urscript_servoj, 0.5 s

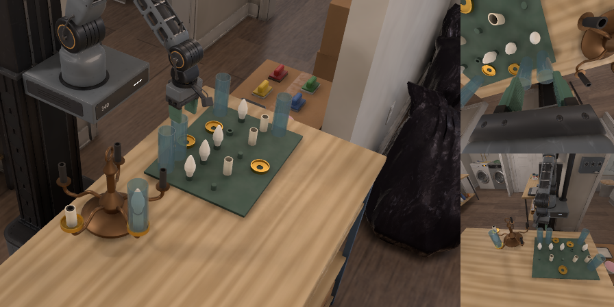R joints 8 19 111 -1 50 1, 475 -62 242, 1 -1 -100, -15 -99 1, 53. Torso joints 588. Base. Camera 1191 -1239 1259, -33 69 -64, 87 49 9
servoj([0.1437, 0.3310, 1.9298, -0.0108, 0.8737, 0.0173])
rq_move(111)
set_torso([0.588])
set_base([0.000, 0.000, 0.0000])

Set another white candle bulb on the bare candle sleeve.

servoj([-0.1134, 0.4783, 1.8818, -0.0083, 0.7746, 0.0147])
set_base([0.000, 0.000, 0.0002])
